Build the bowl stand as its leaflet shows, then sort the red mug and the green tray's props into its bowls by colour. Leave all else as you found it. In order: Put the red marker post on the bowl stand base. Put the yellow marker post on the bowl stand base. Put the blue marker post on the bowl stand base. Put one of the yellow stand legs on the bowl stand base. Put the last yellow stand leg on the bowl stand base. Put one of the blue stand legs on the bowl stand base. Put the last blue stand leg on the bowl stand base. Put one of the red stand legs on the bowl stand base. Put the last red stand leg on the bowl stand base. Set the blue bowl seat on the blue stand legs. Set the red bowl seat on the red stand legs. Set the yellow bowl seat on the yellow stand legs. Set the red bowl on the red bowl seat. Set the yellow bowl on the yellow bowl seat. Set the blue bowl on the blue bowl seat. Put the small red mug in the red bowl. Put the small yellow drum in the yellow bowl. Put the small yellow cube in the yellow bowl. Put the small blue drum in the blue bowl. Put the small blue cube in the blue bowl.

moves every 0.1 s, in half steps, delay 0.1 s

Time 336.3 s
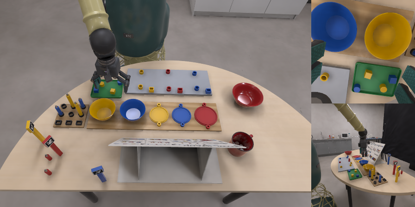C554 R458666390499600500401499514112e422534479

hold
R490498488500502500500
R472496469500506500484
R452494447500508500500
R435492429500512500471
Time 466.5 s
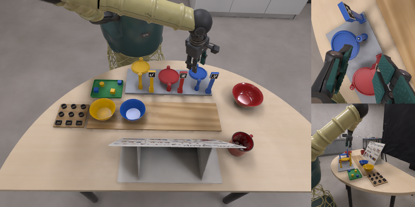C554 R555653414518596521434527430043e429574406

R606524463508496490500e584552471
R606528465508498490500e584556473
R604534465508498490500e585560475
R601538466508498490500e584564479
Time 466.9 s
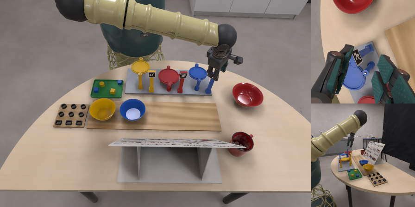C554 R578658407523593528437536431042e448585401

R599544466508498490500e585568484
R597552468506498491500e585572487
R593558469506498491500
R581566474506498491500
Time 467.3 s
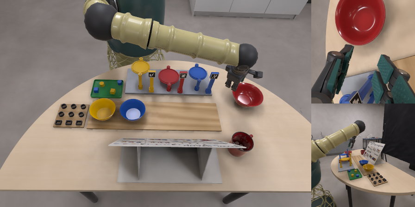C554 R599667400528590534441544433042e466601398

R566574477506498493500
R542566486
R519550496e518538494
R506526499e503520495
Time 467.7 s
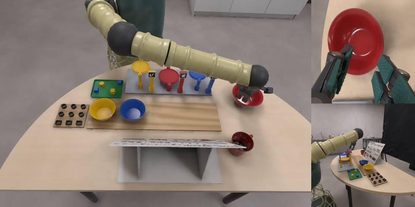C554 R611681396530587538444549433042e476612397

hold
hold
R500500502
hold
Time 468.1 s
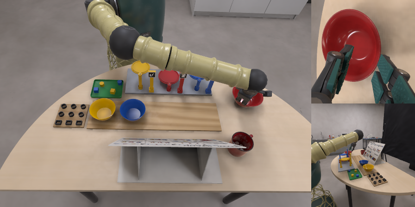C554 R611683396531587538444549433042e476613397

hold
R504514499500500498500
R506528499
R504540499
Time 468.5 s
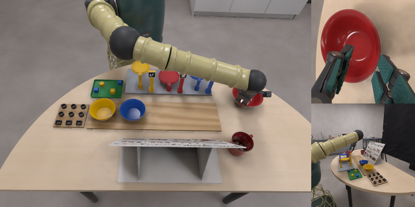C554 R612686395532587538444549433042e476615397

R502542500
R502536500
R500528500
R500518500
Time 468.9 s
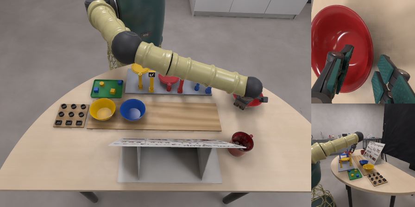C554 R612694395532587538444550433042e478618396

R500510500
hold
hold
R500500500500500500460
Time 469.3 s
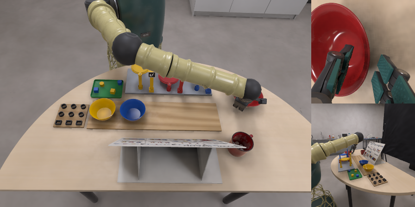C554 R612696395532587538444549433042e478619396

R500500500500500500460
R500500500500500500462
hold
hold
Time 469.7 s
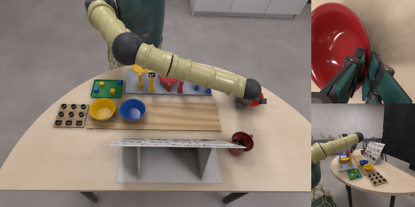C554 R612696395532587538444549433008e478619396

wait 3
R500484502
R500468502e496490501
R500452500
R498444500
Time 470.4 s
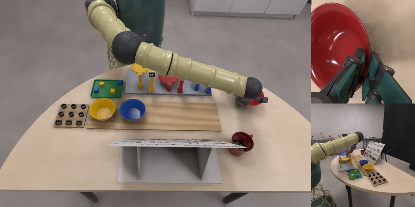C554 R612691395532587538444549433008e477617396

R498430502
R492422507500498500500e489466506
R481414514500496500500
R466412523502494500500
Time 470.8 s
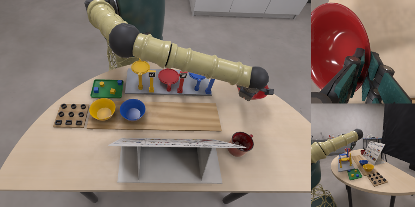C554 R611676396531587538445549433008e474608398

R454410533502490500500
R441420538500488500500e441454498
R430434542500488500500
R421444544502486500500
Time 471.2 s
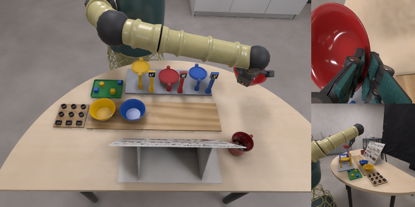C554 R600658403529587539449549429008e461597398

R415454545502484500500
R409462544502482500500e418480493
R403470541502482500500e416488492
R400480536504482501500e416492492
